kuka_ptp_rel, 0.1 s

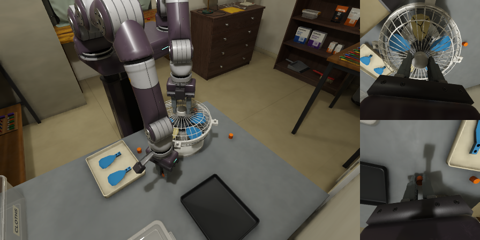R joints 9 69 3 90 1 19 -113, 480 -256 48, -2 1 -100, -97 -22 1, 17. L joints -39 37 25 86 0 31 -14, 391 -76 176, -1 1 -100, 79 61 0, 41. Torso joints 824. Base. Camera 783 -473 632, -52 52 -68, 71 70 -2

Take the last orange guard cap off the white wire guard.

R: PTP_REL {A1 0.07, A2 1.49, A3 0.11, A4 -1.36, A5 0.02, A6 -0.24, A7 -0.09}
R: GRIP(0.0)
L: GRIP(31.0)
